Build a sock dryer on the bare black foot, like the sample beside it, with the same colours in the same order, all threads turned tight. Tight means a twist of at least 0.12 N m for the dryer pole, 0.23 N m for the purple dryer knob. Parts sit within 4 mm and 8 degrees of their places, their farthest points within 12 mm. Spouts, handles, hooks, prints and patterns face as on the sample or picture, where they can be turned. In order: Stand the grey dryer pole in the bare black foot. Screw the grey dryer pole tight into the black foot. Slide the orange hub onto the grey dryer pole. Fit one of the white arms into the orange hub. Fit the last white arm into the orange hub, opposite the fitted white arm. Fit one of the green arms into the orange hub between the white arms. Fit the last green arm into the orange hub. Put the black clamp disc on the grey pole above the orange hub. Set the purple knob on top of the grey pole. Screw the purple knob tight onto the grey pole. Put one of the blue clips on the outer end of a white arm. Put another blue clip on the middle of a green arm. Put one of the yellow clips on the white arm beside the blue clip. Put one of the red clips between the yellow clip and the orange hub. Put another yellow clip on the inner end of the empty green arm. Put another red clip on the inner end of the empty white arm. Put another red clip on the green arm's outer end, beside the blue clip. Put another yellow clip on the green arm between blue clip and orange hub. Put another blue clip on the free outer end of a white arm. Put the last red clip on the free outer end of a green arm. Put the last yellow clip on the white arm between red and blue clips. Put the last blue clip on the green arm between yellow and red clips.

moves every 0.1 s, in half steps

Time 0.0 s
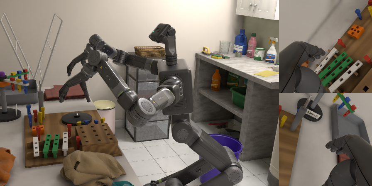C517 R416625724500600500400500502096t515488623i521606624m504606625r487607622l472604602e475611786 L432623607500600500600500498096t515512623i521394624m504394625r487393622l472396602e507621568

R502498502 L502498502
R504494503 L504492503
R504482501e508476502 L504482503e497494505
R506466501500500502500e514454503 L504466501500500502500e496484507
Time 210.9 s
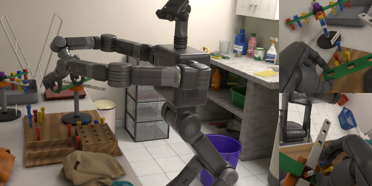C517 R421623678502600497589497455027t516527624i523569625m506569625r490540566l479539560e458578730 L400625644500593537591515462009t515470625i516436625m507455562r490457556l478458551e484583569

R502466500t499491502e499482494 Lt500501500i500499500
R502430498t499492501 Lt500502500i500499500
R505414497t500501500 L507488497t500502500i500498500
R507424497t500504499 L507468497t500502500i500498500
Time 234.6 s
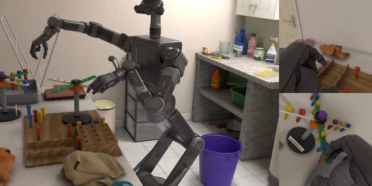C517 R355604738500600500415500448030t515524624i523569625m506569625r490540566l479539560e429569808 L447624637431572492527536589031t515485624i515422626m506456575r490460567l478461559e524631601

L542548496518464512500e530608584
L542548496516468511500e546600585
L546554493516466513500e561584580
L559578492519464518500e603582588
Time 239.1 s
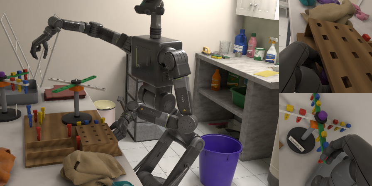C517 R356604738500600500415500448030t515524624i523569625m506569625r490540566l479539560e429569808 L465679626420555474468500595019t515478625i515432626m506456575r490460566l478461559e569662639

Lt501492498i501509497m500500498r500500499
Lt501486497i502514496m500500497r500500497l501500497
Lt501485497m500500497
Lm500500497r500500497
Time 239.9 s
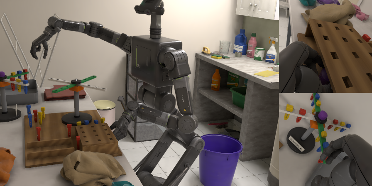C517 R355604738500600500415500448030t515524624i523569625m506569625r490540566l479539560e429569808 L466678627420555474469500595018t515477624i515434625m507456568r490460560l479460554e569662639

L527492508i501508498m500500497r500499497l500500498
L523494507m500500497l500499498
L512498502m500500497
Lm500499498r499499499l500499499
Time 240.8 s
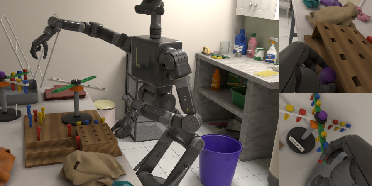C517 R356604738500600500415500448030t515524624i523569625m506569625r490540566l479539560e429569808 L471677628420554474469500595019t515478624i515433625m507455563r490458556l478458551e574661640

L527492508t501493499i501507499r500499500l500500501
L527484508m500500501e520492494
L524476505r500500501l501501501e516492493
L516466503i501507498e507496497
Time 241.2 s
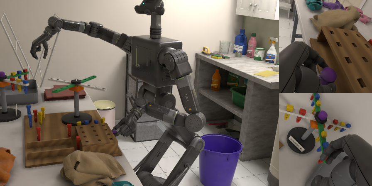C517 R356604738500600500415500448030t515524624i523569625m506569625r490540566l479539560e429569808 L476674630420554474469500595019t515478624i515433626m507455564r490457557l478458552e578659639

L510456502m500500501
L502446498
L492440498
L474448499509496498500e447520510
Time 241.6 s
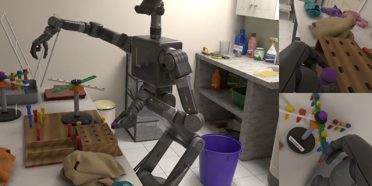C517 R356604738500600500415500448030t515524624i523569625m506569625r490540566l479539560e429569808 L476663630421555474468500595019t515478624i515433625m507455564r490457557l479459552e577660640

L453456501517494495500e414530521
L427448510522494492500e372538558
L406436520523500488500e337532571
L398424530515510487500e325510550
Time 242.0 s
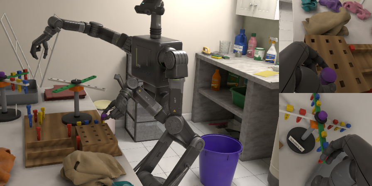C517 R356604738500600500415500448030t515524624i523569625m506569625r490540566l479539560e429569808 L463654633424562479465489593019t515478624i515433625m507455565r490457557l479459552e553666649

L400420541505522485500t500492499e334486522
L408418551497532487500t500490498i501509498m500500499e358472506
L416420561491538492500t500492499i501507499e380462490
L425422570490542498500t501490498i502509498r500500499e395456475
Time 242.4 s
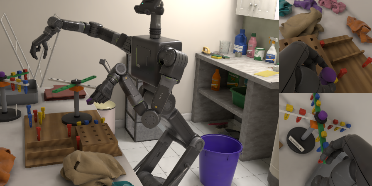C517 R355604738500600500415500448030t515524624i523569625m506569625r490540566l479539560e429569807 L442636646428569495487493599018t515477624i515433626m507455564r490457557l479459552e523662652

L429422579493544503500t501489498i502511497l500499499e405452475
L435426589496544507500t501488498i501512497m500500499e415448475
L442430594498544512500t501486497i501513496e421442466
L446432597499542516500i502514496e426432452
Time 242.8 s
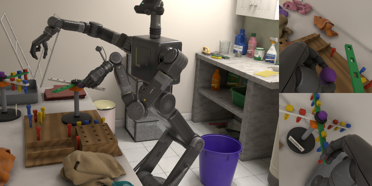C517 R355604738500600500415500448030t515524624i523569625m506569625r490540566l479539560e429569807 L428621665426565515518497598018t515477624i515434625m507455563r490457556l478458551e504651646

L450436596500540518500e433426450
L457448589502536519500e444428454
L468464575502530519500e458438457
L480496549503520513500e481462462
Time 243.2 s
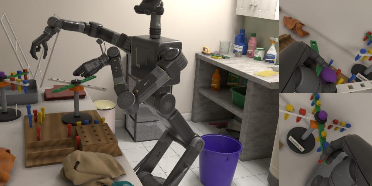C517 R355604738500600500415500448030t515524624i523569625m506569625r490540566l479539560e429569807 L421612682424557531538500593018t515477624i515434625m507455563r490457556l478458551e492637637

L491520523503510507500e505490476
L499522506t501488497i501511497e512506490
L504510501t501492499i500507499e507506497
Lt501494499i500505499m500500501
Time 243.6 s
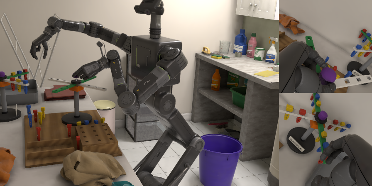C517 R355604738500600500415500448030t515524624i523569625m506569625r490540566l479539560e429569807 L419615685424555535542500591018t515477624i515433626m507455563r490457556l478458551e493636634

Li501506499r500500501l500501501
Lm500500502
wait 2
L502496498
hold
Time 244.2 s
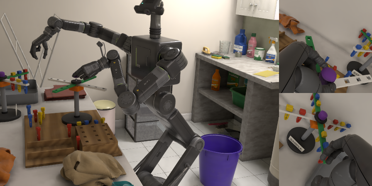C517 R355604738500600500415500448030t515524624i523569625m506569625r490540566l479539560e429569807 L419615685424555535542500591019t515477624i515433626m507455565r490457557l478459552e493636633

L504496499
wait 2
L502498498
L502500498
L500504498
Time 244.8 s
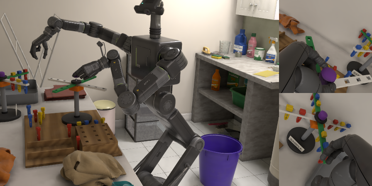C517 R355604738500600500415500448030t515524624i523569625m506569625r490540566l479539560e429569807 L419615685424555535542500591019t515477624i515433626m507455565r490457557l478459552e493636633

L502510498
L502510498
L502510498
L503510496
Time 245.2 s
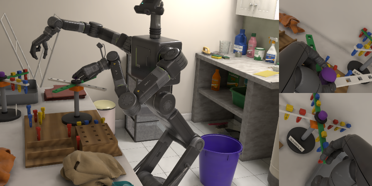C517 R355604738500600500415500448030t515524624i523569625m506569625r490540566l479539560e429569807 L419617685424554535542500591019t515477624i515433626m507455565r490457557l478459552e494637633

L502512498
L502510498
L502508498
L502504498
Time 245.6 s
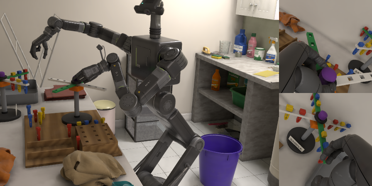C517 R355604738500600500415500448030t515524624i523569625m506569625r490540566l479539560e429569807 L419619685424554535542500591019t515477624i515433626m507455565r490457557l478459552e496638633

Li501507498r500500501l501500501
Lt499492498i501508498l501500500
Lt499490498i501510498m500500499r500500499
Rt500499500i500502500m500502500
R510498492500488500500t500493500i500507500m500507500 Lt500496499i501504499r500500499
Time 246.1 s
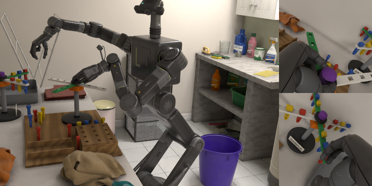C517 R355604738500600500415500448031t515524624i523570625m506570625r490540566l479539560e429569807 L419620685424554535542500591018t516477624i515434626m507455564r490458557l479459552e496638633

R520498484500470500500i500508500m500508500 Lt500501500i500499500m500500501r500500501
R534498472500444500500t500494500 Lt500501500i500499500
R546498464500422500500 Lt500502500i500498500
R555500458500410500500 L502482498t500502500i500498500
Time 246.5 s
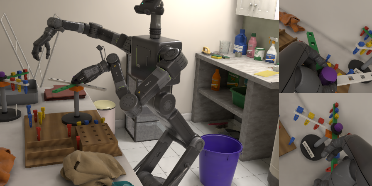C517 R361604733500600500438501422046t515516624i523577625m506578625r490540566l479539560e428570807 L419620685424555535542500591021t516479624i515432626m507455565r490458558l479459552e496638633

R559500453498404500500e482500476 L504458499t500504500i500496500e476478505
R557498452498404500500 L506440489498502500500t500505500i500492500m500501504r500502503l500500503e472466498
R557498452500404502500 L511440474495502495500t500503500m500500506r500501505l500501503e476462489
R559500453500402502500 L519454459491504492500t499501500m500500506e489468475
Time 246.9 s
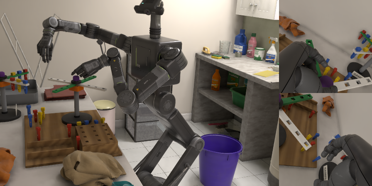C517 R372605724500600500500500400047t515516624i523578625m506578625r490540566l479539560e424570800 L420611682425556535542501591029t516484624i515424626m507456569r490459561l478459554e492633632

R559500453500402500500 L523472446488506489500m500500505r500499503l501502503e502476462
R559500453500404500500 L532484425482508486500r500500502l501502503e518456422
R559500453500404500500 L541484400475510481500r500500502e536426385
R558500455500404500500 L548482383474514476500l500500502e557426381
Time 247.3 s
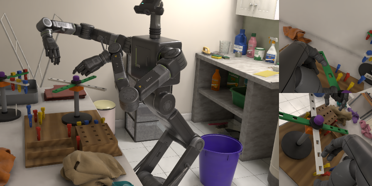C517 R383605715500600500563500422047t515516624i523578625m506578625r490540566l479539560e417569786 L426607668433567531547508588030t515484624i516423626m507456573r490459564l479462558e495624617

R558502455500402500500 L549484377473516474500m500500501r500501501e572444396
R558502455500404500500 L551486378473516472500e581458412
R558504455500404500500 L549486379475516472500r500501501e585460423
R556506456500404500500 L549488379477518473500e591462433
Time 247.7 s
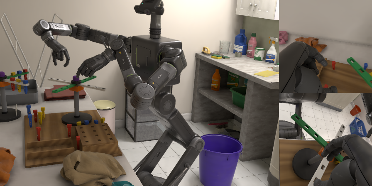C517 R393606706500600500596500471047t515516624i523578625m506578625r490540566l479539560e413568768 L435605645448582524557513581030t515484624i516423626m507456574r490460565l479461559e511614598

R556506454500404500500e502476411 L549492379477518473500l500500501e595464442
R559506453500404500500e516442409 L549494377477518473500
R558506455500404500500e530424412 L549494377477518471500
R558508457500404500500e536432415 L549496377479520471500
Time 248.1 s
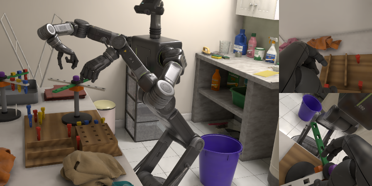C517 R404608697500600500593500537047t515516624i523578625m506578625r490540566l479539560e415559750 L445604620467593516570513571030t515484624i516423626m507456574r490460566l479461560e530606587

R558510457500404500500e535450419 L547496379480520469500
R553514460500412500500e530468433 L544496382482520470500
R546520464500420500500e521488445 L543498386484520470500
R531532476500442500500e510506463 L537500408486516477500
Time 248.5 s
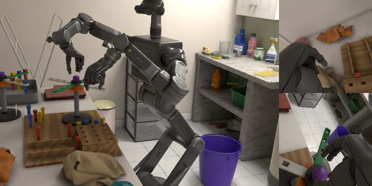C517 R416611688500600501551500586047t515516624i523578625m506578625r490540566l479539560e421552736 L455604595489599506581505559030t515484624i516423626m507456574r490460566l479461560e543600583

R518544489498468500500e500514478 L528498434489512483500
R506540499498488500500 L515498464492508488500
hold
hold
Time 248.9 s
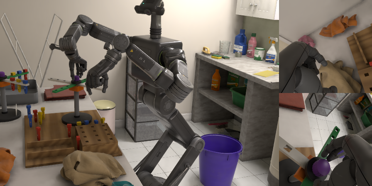C517 R419618685500600500532500595047t515516624i523578625m506578625r490540566l479539560e421554734 L460604582501600500586499552030t515484624i516423626m507456574r490460566l479461560e546598583

R502498502 L502498502
hold
hold
hold
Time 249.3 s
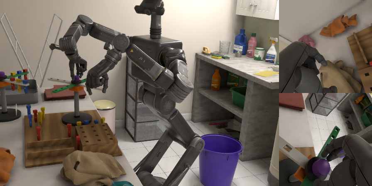C517 R419618685500600500532500595047t515516624i523578625m506578625r490540566l479539560e421554734 L460605581501600500585499552030t515484624i516423626m507456574r490460566l479461560e546598583

R499498506 L498496508
hold
R499498506 L498498508
L499498504
